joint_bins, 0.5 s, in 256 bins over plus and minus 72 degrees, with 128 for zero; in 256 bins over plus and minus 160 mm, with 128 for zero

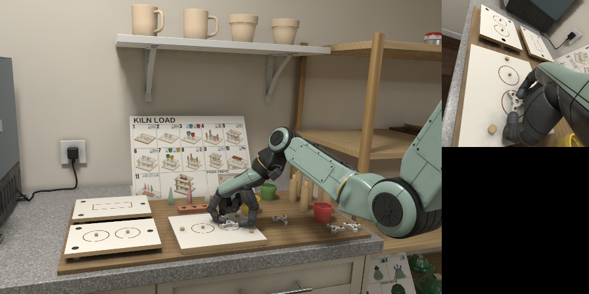R joints 7 19 85 28 -79 -46, 661 38 27, -1 2 -100, 76 65 0, 18, tips 22 30 129, 23 81 130, 8 54 76, -13 51 68. Torso joints 779. Base. Camera -55 581 426, 80 -56 -20, -56 -83 4

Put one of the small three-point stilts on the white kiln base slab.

128 128 128 128 128 128 43 128 126 129 127 132 129 128 128 128 128 128 128 128 128 128 128
